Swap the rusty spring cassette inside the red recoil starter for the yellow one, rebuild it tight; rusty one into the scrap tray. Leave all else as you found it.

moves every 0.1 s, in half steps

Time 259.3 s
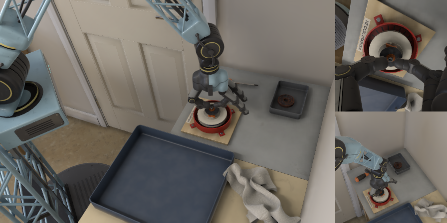C547 R510711448500600500600500492012t500481658i530613666m500517660r470613666e441549441

Rt500495500i500512491r500511492
Ri500508494r500508494
Ri500505496r500506495
hold
Ri500501499
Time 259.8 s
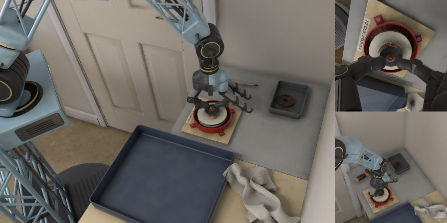C547 R510711448500600500600500492019t500478658i530624658m500520660r470622659e441549441

Rr500503497
hold
R500496500
R500492500
R500486500
R498482500
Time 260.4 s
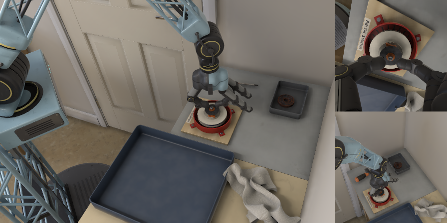C547 R510709448500600500600500492020t500477658i530624657m500520660r470622659e440548441

R498478500
R498478500
R500482500
R500486498
hold
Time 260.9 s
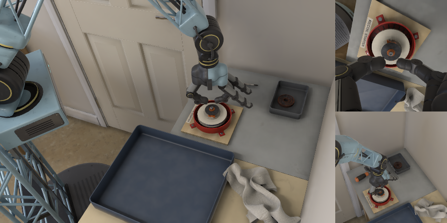C547 R510704447500600500600500492020t500477658i530625657m500520660r470622659e437546440

hold
hold
hold
Rt500492508m500508508
Rt500473518m500530518
Rt500447520m500548519
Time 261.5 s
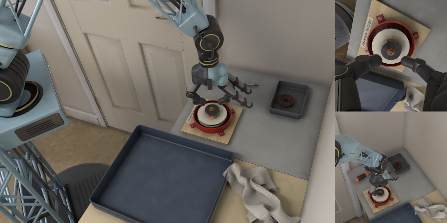C547 R510704447500600500600500492052t500463671i530625657m500538674r470622659e437545440

Rt500444512m500555510
Rt500454501
Rm500524497
Rt500488496
Rt500495498
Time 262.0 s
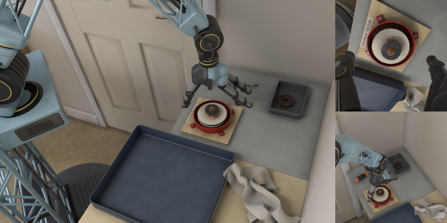C547 R510704447500600500600500492152t500409677i530625657m500589678r470622659e437545440

R500500502t500499499m500499499r500503497
R501500506500506500500t500504500m500495500
R500500510500512500500t500508500m500491500
R501498514500516500500t500510500m500490500r500503497
R501498518500518500500t500510499m500490499
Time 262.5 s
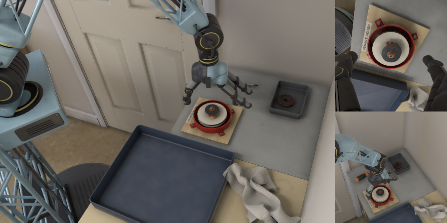C547 R510704450500600500599500483138t500418677i530625657m500579678r470621660e437546442

R503498525500524500500t500509499m500490499
R504500531500532500500t500507500m500490500
R504500533500536500500t500506500m500489500e499504526
R504500535500538500500t500507500m500489500
R504498535500540500500t500507499m500489500
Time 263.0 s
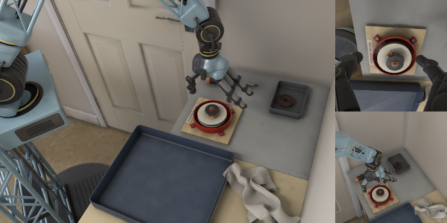C547 R511704458500600500588500453110t500428676i530625657m500562678r470621660e437547450

R505498540500540498500t500508499m500489500
R505498540500540498500t500508499m500488500
R505498540500540500500t500509500m500488500
R505498540500540500500t500509500m500488500
R503500539500540500500t500509500m500488500
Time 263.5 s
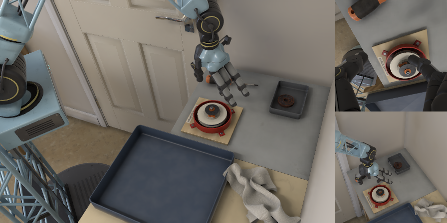C547 R512703469500600500565500424082t500440676i530625657m500545678r470621660e436548460

R503500537500540500500t500510500m500488500
R505498538500542500500t500510500m500490500
R505498540500540500500t500510500m500495500
R503498539500540500500t500510500m500497500
R503500537500540498500t500511500m500498500
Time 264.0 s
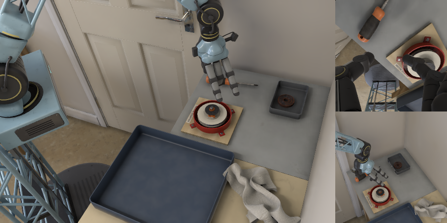C547 R513703479500600500531500405058t500453676i530625657m500534678r470621660e434550471

R505500540500540498500t500512500
R505498540500542500500t500502500m500495499
R505498538500540500500t500508498i500496504m500484496r500501499
R504502533500536500500t500502500i500500499m500501500r500504496
R504504531500534500500t500504500i500501499m500505501r500504496
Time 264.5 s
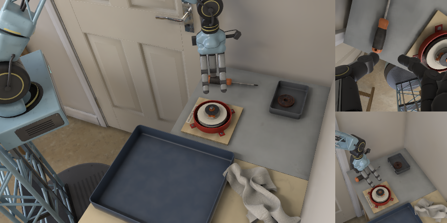C547 R514703489500600500495500400041t500463675i530622659m500527677r470620661e432553481

R503506529500530500500t500502501
R501510527500528500500
R503514519500520498500
R504516513500512498500
R501518506500508500500
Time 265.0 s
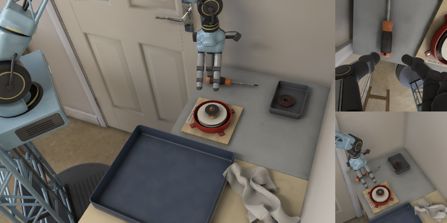C547 R515706494500600500475500403045t500464676i530625657m500533678r470620661e432556487

R499520504500506500500
R499518504
R500512502
R500510500
R500510498
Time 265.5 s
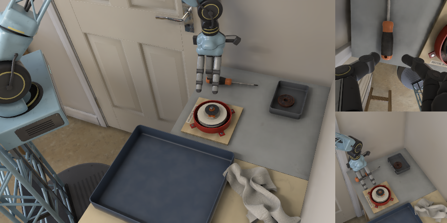C547 R515711495500600500474500404045t500464676i530625657m500533678r470620661e434559489

hold
hold
R500500500
hold
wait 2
R501508506493500503500
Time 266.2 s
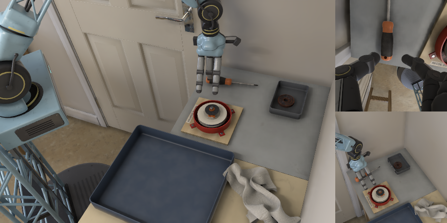C547 R515711495500600500473500404045t500464676i530625657m500533678r470620661e435559489

R504520511487500504500
R503536515483500505500
R504542511485500503500
R503542507491500502500
R502534502
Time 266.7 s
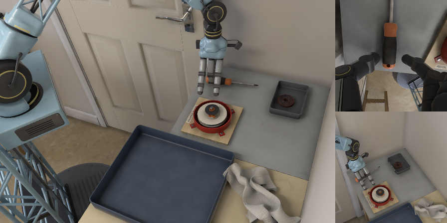C547 R516721497496599488474488404045t500464676i530625657m500533678r470620661e437569500

R500522500
R500510500
R500504500
hold
Rt500502500m500499500
Rt500505500m500496500
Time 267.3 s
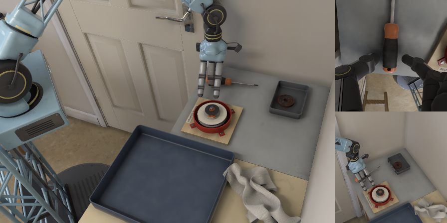C547 R516723497497599489474488404044t500465676i530625657m500533678r470620661e438571501

hold
Rt500505500m500496500
Rt500505500m500496500
Rt500505500m500496500
Rt500505500m500496500
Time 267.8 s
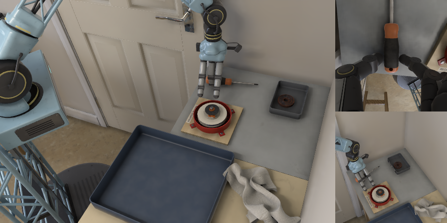C547 R516723497497599489474488404031t500472676i530625657m500527678r470620661e438571501

Rt500505500m500496500
Rt500501500i500499501m500498500
Rt500503499i500495505m500494498r500502498
Ri500493506r500499501
Rt500504499i500493506m500493498r500497502
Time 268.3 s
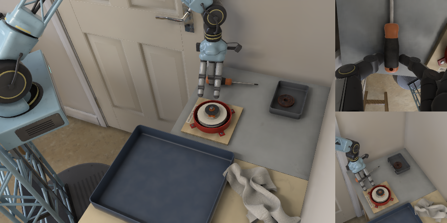C547 R516723497497599489474488404028t500474676i530620661m500525678r470618663e438571501

Ri500493506r500497502
Ri500493505r500497502
Ri500495503r500494504
hold
R500494498503500496500i500496502m500495499r500495504
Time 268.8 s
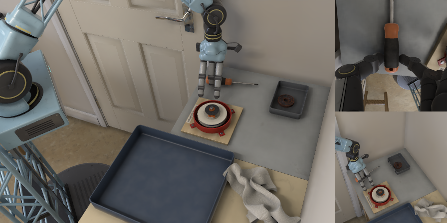C547 R516723497497599489474488404028t500474676i530612667m500525678r470611668e438571501

R500486498507500493500i500496503r500496502
R501474496510500488500i500497502r500498501
R505464495511500486500t500503499i500499500m500495499r500501499
R507454495509498483500i500501499r500502499
R511448496503500482500i500502499r500502499
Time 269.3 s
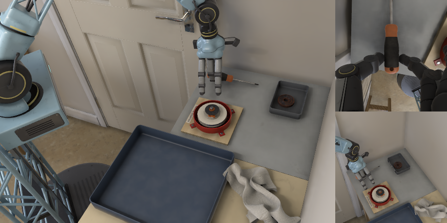C547 R518714496509600497474500404028t500474676i530609668m500526678r470610668e434562494

R517446495499500484500i500503499r500501499
R521446496497500485500r500501499
R526448493495500485500i500501499
R526450491495500485500
R530454491495500483500
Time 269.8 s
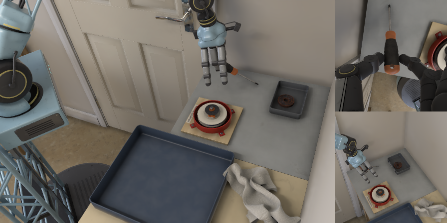C547 R524701495523597494474500404028t500474676i530611667m500526678r470611667e425554494

R534456490495500483500
R539458489495500483500e485490505
R540464491495500485500
R541468487495500485500
R536474491497500485500
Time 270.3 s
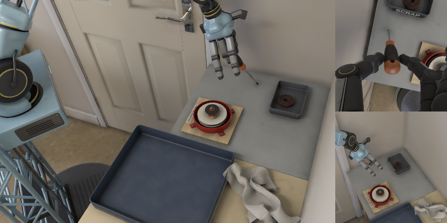C547 R535691492537592490474500404028t500474676i530612667m500526678r470611667e421552496

R528480493498500489500
R520488494497500493500
hold
R502498498
R500498500500500498500
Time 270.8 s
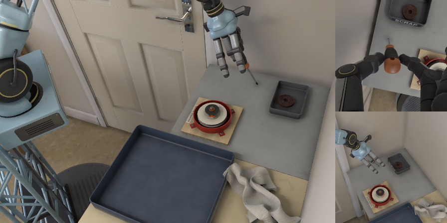C547 R539688491541591489474500404028t500474676i530612667m500526678r470611667e421553497

hold
hold
Rt500504499i500502499m500492498r500502499
R500496498t500512496i500500501m500481493r500501500
R498488498t500520492i500496503m500469487r500496502
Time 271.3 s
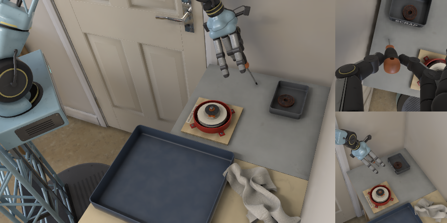C547 R539688491541590489474500404026t500474676i530613666m500524678r470613667e420553497

R498478498t500525490i500494504m500464483r500494504
R499464496500496500500i500496502r500494504
R498456489500490502500i500495503m500464483r500492505
R493454474501474504500t500524490i500493504e491458437
R491458460501460506500i500492504e498454412
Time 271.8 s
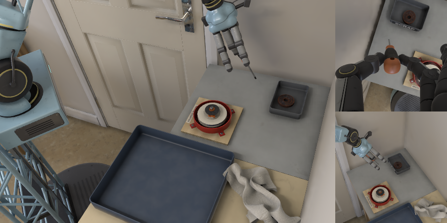C547 R538678487541591494487500401025t500475675i530603672m500524677r470602673e418546490

R495466452501454506500i500494503r500496502e505460407
R494478454500452508500i500495502e514470415
R498486459500452508500i500495502r500497501e516480424
R500488459499450508500e517488432
R502488460499448508500r500497501e520492435
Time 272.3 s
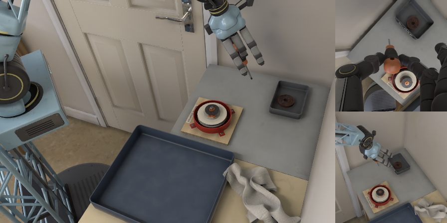C547 R537673476534594510531499405025t500475675i530596676m500524677r470598675e420539469

R503488464499448508500r500497501
R505490464499448508500
R506490467497442507500
R506488469495428507500
R508486469492416509500
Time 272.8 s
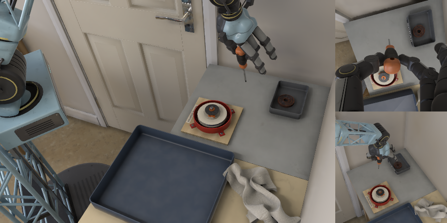C547 R538670468518596521578499438025t500475675i530595676m500524677r470595676e428540453

R507484473490408508500
R503484482487402506500
R494482491485400503500
R484484497486400501500
R475484501486398499500
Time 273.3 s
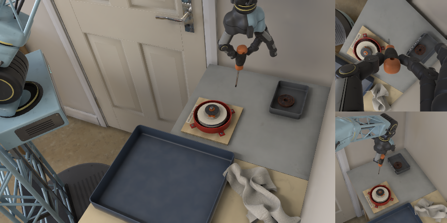C547 R536666464497599515597499524025t500475675i530595676m500524677r470595676e435544446

R467484502486398497500
R453484501489400494500
R445486498489402492500
R441490489492410490500
R442494483493424493500
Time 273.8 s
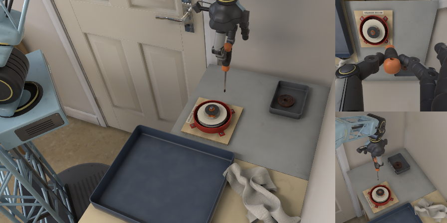C547 R522663462497600502543499590025t500475675i530595676m500524677r470595676e427538443

R449498478497444493500
R459502480499462496500
R472504485498480498500
R486504489
R493502495
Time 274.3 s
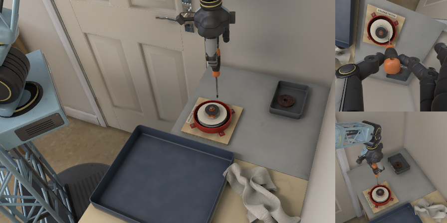C547 R514664458501600500519500598025t500475675i530595676m500524677r470595676e418533439

hold
R500500500
hold
hold
hold
R495500493
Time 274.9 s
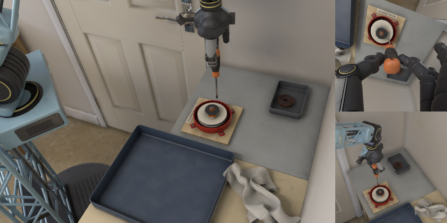C547 R514664458500600500520500598025t500475675i530595676m500524677r470595676e418533439

R490502486
R486502479
R482502474
R481504472
R482502474
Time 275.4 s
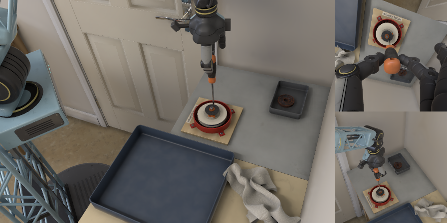C547 R510665452501600500520500598025t500475675i530595676m500524677r470595676e415531437

R487504483
R494504491
R498504498500500502500
R500504500
R500506500
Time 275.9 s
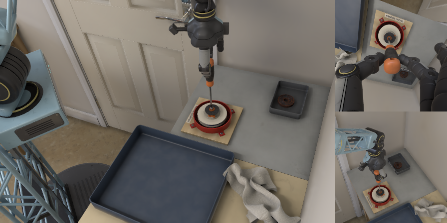C547 R509666450500600500520500598025t500475675i530595676m500524677r470595676e415531436

R500508500
R500510500500502500500
R500512500500508500500
R502514500500524500500
R502514500500544500500
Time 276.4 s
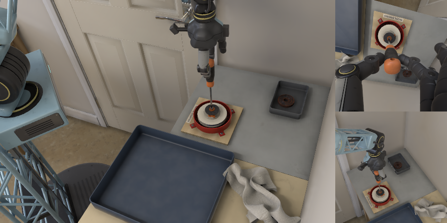C547 R509667450500600500532500595025t500476675i530595676m500524677r470595676e416531437

R504514501500560500500
R506512501500572500500
R507510497500584500500
R507510497500592500500
R505510497500596500500
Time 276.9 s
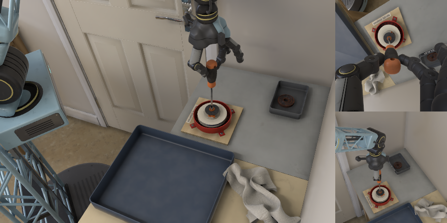C547 R511667450500600500587500550025t500476675i530595676m500524677r470595676e416532442

R505510497500596500500
R505510495500596500500
R503512493500596502500
R501512494500596502500
R499510494500596500500
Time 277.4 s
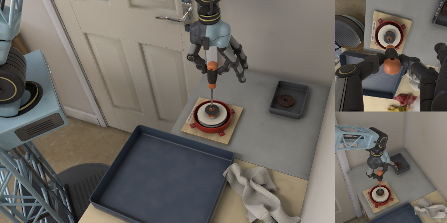C547 R512667449500600500594500465025t500476675i530595676m500524677r470595676e417533449

R499510494498596500500
R497510493500596500500
R497510493500596500500
R495510493500596502500
R495510495500596502500
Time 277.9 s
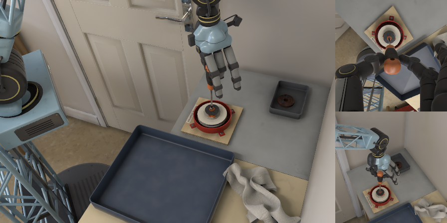C547 R512667447500600500532500405025t500476675i530595676m500524677r470595676e417534457

R494510497500596500500
R493510497500596500500
R490510498500596500500
R492510500500590500500
R494510501500574500500
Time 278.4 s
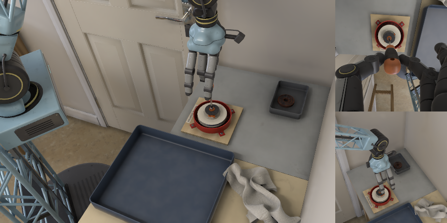C547 R510667446500600500451500413025t500476675i530595676m500524677r470595676e416535465

R496510501500554500500
R498510502500528502500
hold
R502510502500500500500
hold
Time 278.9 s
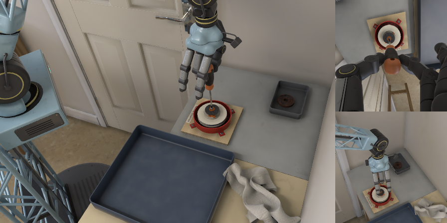C547 R510667446500600500436500423025t500476675i530595676m500524677r470595676e416536468

hold
R500506502
R500500502500496500500
R500494500500480500500
R502490500500458500500
R506490501502432500500
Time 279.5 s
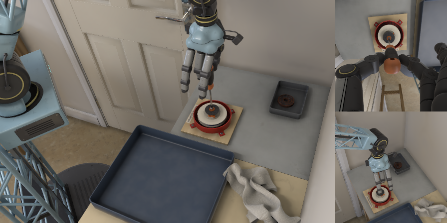C547 R510667446500600500449500414025t500476675i530595676m500524677r470595676e415535466

R508494501502414500500
R508498501500406500500
R504500503500406500500
R503500505502408500500
R505500507502408500500
